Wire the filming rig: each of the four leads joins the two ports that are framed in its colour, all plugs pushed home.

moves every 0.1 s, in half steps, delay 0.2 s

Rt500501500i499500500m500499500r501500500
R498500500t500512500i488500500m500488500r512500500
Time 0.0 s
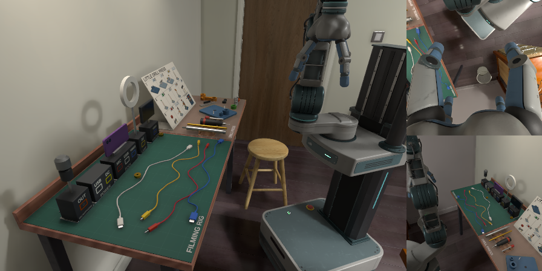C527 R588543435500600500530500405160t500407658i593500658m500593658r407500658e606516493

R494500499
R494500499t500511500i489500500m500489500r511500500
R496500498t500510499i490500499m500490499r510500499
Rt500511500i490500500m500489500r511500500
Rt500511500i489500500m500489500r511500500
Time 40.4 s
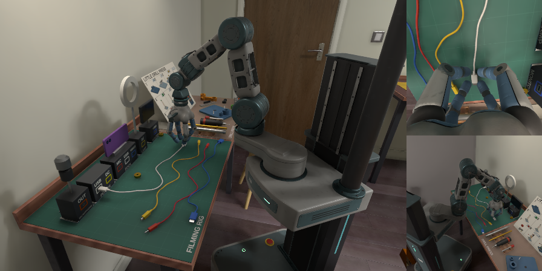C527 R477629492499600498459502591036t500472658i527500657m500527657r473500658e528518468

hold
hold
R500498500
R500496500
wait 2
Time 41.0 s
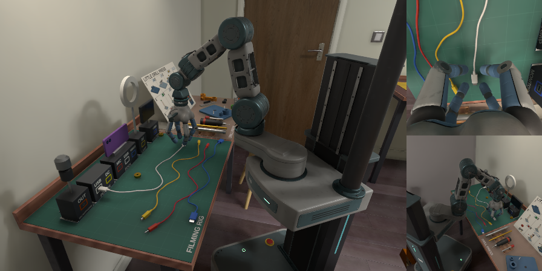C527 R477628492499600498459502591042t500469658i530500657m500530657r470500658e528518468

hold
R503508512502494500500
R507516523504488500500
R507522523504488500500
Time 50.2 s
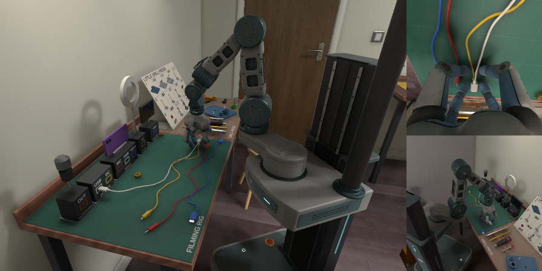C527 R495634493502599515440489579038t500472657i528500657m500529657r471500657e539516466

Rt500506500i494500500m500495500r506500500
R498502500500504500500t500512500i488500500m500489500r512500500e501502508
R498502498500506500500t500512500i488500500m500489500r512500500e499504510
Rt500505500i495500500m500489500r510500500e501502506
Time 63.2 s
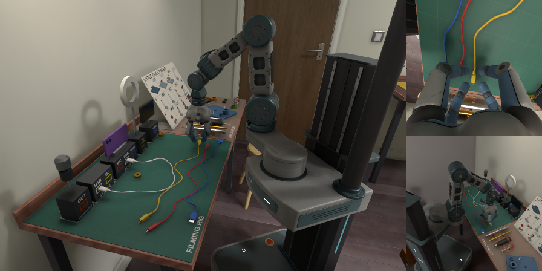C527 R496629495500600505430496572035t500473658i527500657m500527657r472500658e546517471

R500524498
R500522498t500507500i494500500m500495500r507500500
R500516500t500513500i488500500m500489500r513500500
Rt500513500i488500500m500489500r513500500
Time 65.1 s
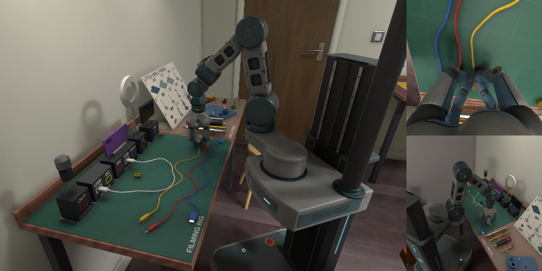C527 R496635495500600505433496575007t500491655i511500655m500517657r484500658e541517472

R500478500
R500466500
R500458498
R500470498
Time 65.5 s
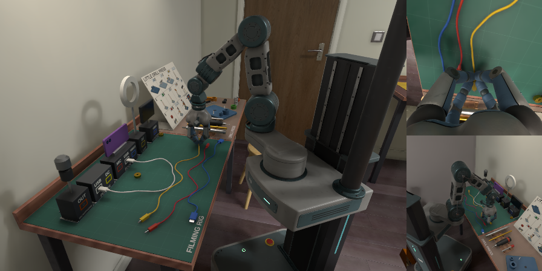C527 R496630495500600505433496575007t500491655i511500655m500517657r484500658e545517471

R500488500
hold
hold
hold
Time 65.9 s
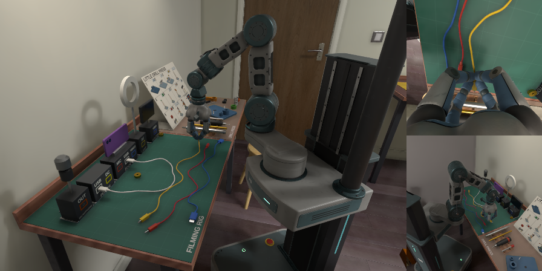C527 R496626495500600505433496575007t500491655i511500655m500517657r484500658e547516469

hold
R496492496500492500500
R489482495500484500500
R483472492500474500500
R477468490498468500500
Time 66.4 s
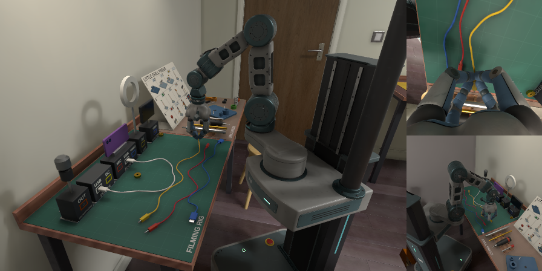C527 R495625494500600505429496571007t500491655i511500655m500517657r484500658e548516469

R470470487498464500500e500502504
R466478486500462500500
R462486484500462498500
R460490482498462498500
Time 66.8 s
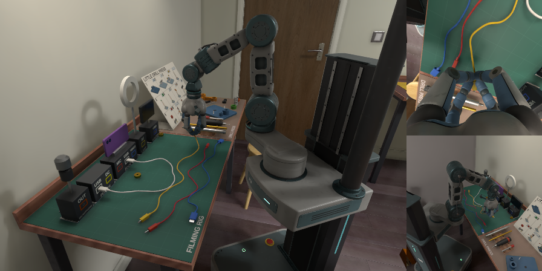C527 R489619492499600504414497551007t500491655i511500655m500517657r484500658e548516469

R458494480498462500500
R458496480498462500500
R453498479498462500500
R454500481500462500500
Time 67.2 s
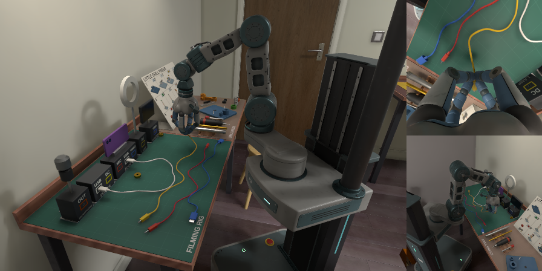C527 R480617488498600503403498525007t500491655i511500655m500517657r484500658e542517469

R456500483500462500500
R456500481500462500500
R456504481500464498500
R458506480498464498500
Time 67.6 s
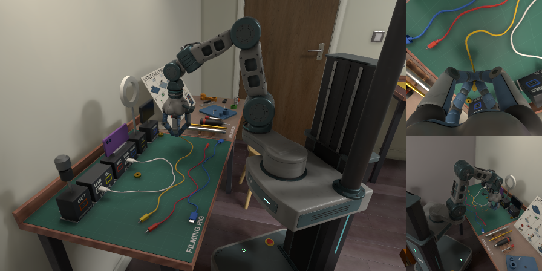C527 R470617484498600502400498496007t500491655i511500655m500517657r484500658e534518469

R458508482498462500500
R462512484500462500500
R466522484500464500500
R472528487500466500500
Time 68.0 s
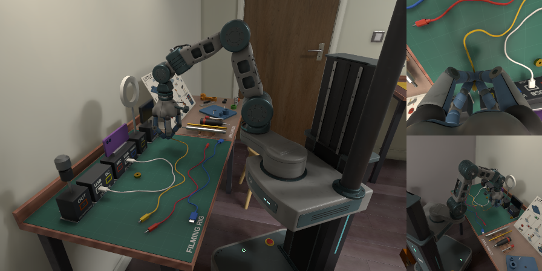C527 R462619480499600501405499469007t500491655i511500655m500517657r484500658e525521468

R481526492500472500500
R487520495500480500500
R494510497
hold
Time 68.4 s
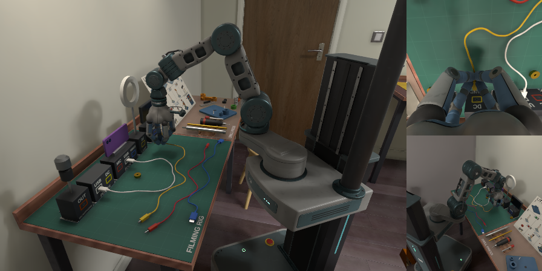C527 R457624478500600500413500450007t500491655i511500655m500517657r484500658e519523468

R500500500500500500500
hold
R498500500
R488502503500500502500
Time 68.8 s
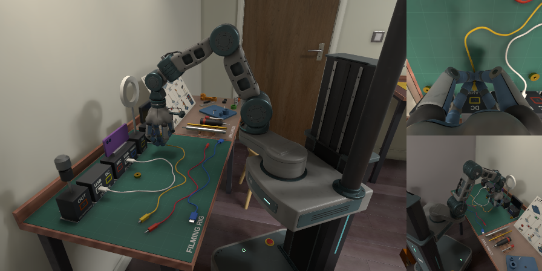C527 R457625478500600500414500449007t500491655i511500655m500517657r484500658e519523468

R477508507500500504500
R469512507503500506500
R468510505503500506500
R474506505
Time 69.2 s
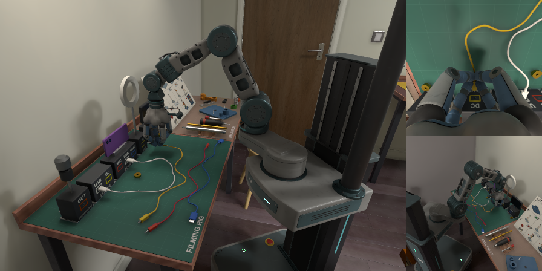C527 R452626479497600501414498449007t500491655i511500655m500517657r484500658e516525468

R482504504500500502500
R486502503
R488500503
R486500503
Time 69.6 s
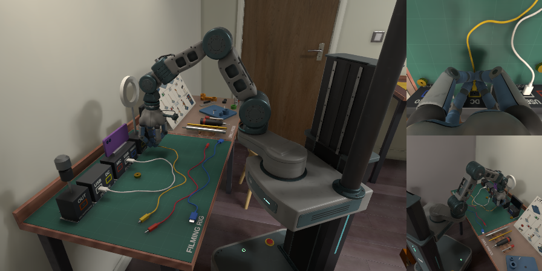C527 R448627480496600501414497449007t500491655i511500655m500517657r484500658e512526468

R488498503
R490498501t500502499i494500497m500490495r512500494
Rt500501500i497500498m500493497r509500496
hold
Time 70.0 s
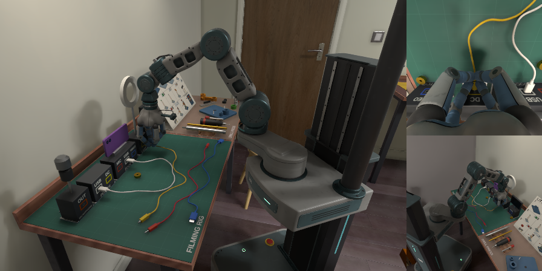C527 R447627480496600501414497449007t500491655i511500655m500517657r484500658e511527469

Rt500501500
hold
R488500503
R486500503
R486500503
hold
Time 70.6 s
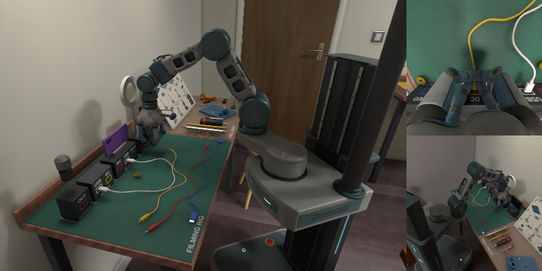C527 R446627480496600501414497449008t500490656i512500655m500517657r484500658e510527469

hold
hold
R492500501
R494500501
hold
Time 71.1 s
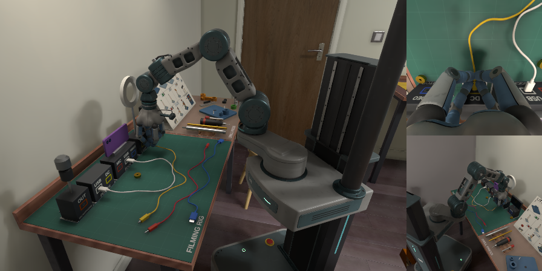C527 R446627480496600501414497449008t500490656i512500655m500517657r484500658e510527469

Rt500499500i499500500m500496498r506500497
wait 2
R496500500t500499501i500500499r505500498
R500500500t500495501i504500500m500500499r500500499
R500500500501500506500t500490501i509500501m500504500r495500499
R498502500503500512500t500489501i510500501m500506500r494500499
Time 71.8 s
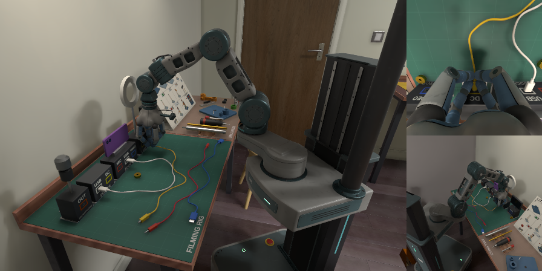C527 R446627480496600501414497449010t500488656i513500656m500517657r483500658e511527468

R498506500506500521500m500506501r494500500
R500508498507500527500i504500501
R502508500507500531500m500503501r497500501e547488503
R502510500507500529500m500501500r499500500
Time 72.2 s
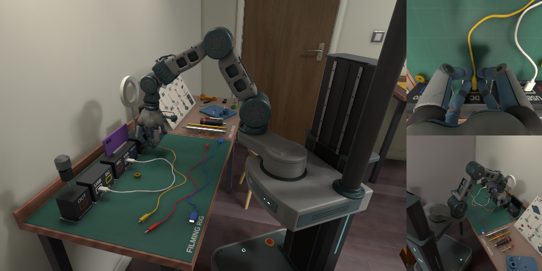C527 R446628480485599504415489449026t500477657i523500657m500523657r478500657e517524468

R504508500507500525500
R500504498504500518500t500505500i495500500m500494500r505500500
R498502500m500495500
R498500500500500502500t500505500i495500500m500495500
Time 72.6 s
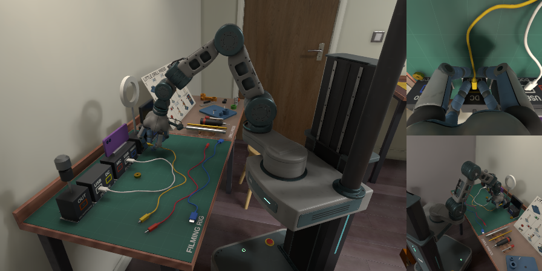C527 R445630480466594509418475448028t500477657i524500658m500524658r476500657e523523468

R498500500t500505500i495500500m500494500
Rt500505500i495500500m500499500r500500499
Rt500505500i495500500
Rt500505500i495500500
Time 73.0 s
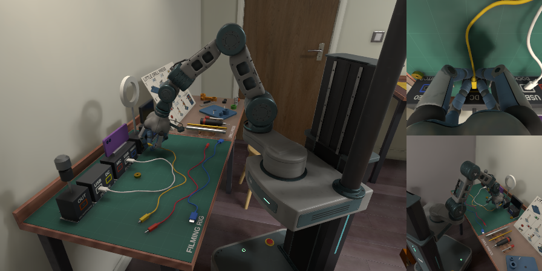C527 R445630480464593509419474448017t500483658i517500658m500519658r480500658e523523468

Rt500500499i495500500m500500499
R498500500t500499499i494500499
Ri493500499r499500500
Ri495500499
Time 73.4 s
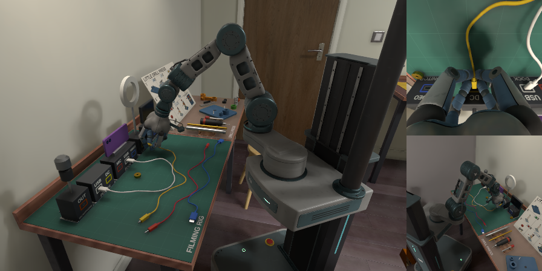C527 R445630480464593509419474448016t500485658i514500658m500520658r479500657e523523468

Rt500512494i482500489m500482491r517500492
Rt500523486i467500474m500466478r533500479
Rt500525484i464500471m500464475r535500476
R494500501t500520487i470500476m500470479r530500480
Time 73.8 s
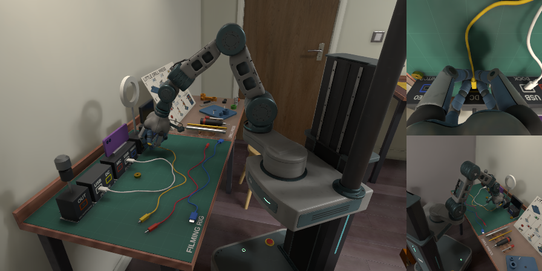C527 R445630480464593509419474448012t500486657i509500658m500517657r481500656e523523468

R488502503t500522486i467500473m500466476r534500477
R484502504t500520487i469500475m500469478r532500479
R480500504t500523485i465500471m500465474r535500475
R480500504t500526482i462500466m500462470r539500471
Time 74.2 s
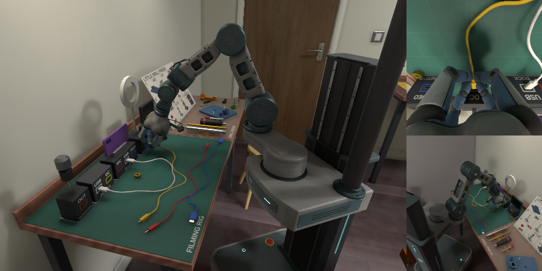C527 R445630480464593509419474448008t500488655i508500656m500516656r482500656e522523468

Rt500527481i460500464m500460468r540500469
hold
Ri461500464
hold
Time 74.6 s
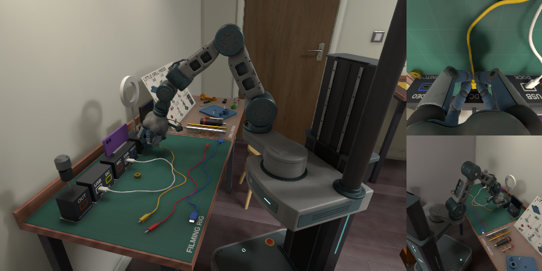C527 R443630480464593509419474448007t500489655i508500656m500515656r482500656e522523468

R494500503
R500500500
R502500500
hold
Rt500525483i463500468m500463471r538500472
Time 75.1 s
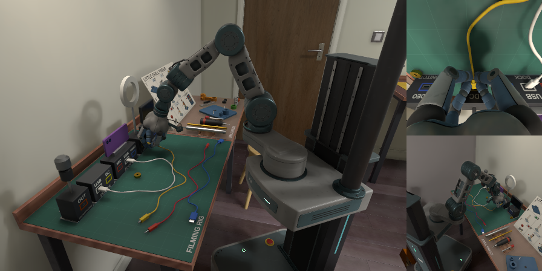C527 R444630480463593509419473448007t500489655i507500656m500515656r482500656e522523468

Rt500520487i469500476m500469478r531500479
Rt500518489i472500479m500471481r529500482
R502502500t500511493i482500486m500480487r521500488
R504502500t500496499i502500497m500497497r505500497
Rt500486502i517500501m500510501r493500501
R506500499t500484503i520500502m500511502r491500502
R508490497499500494500t500487503i520500503m500511502r491500502
R512478497497500488500t500495501i509500501r495500501
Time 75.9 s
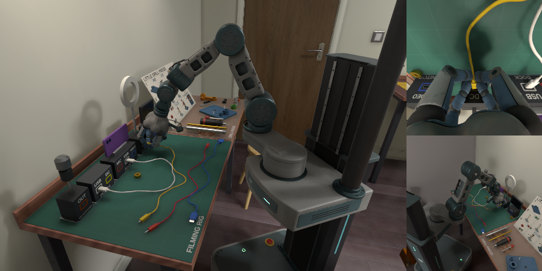C527 R444630480464593509419474448020t500481656i515500655m500520656r478500656e523523468

R519470494494500481500i502500500m500502500r499500500
R527466493493500477500t500501500
R525470493496500478500
R519478494496500482500i499500500m500499500
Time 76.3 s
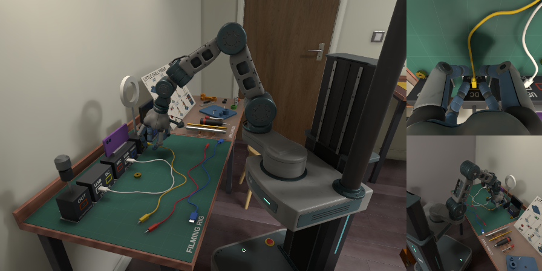C527 R448625479473596507417480448037t500472658i528500657m500528657r472500657e525521468

R510488497
hold
hold
hold
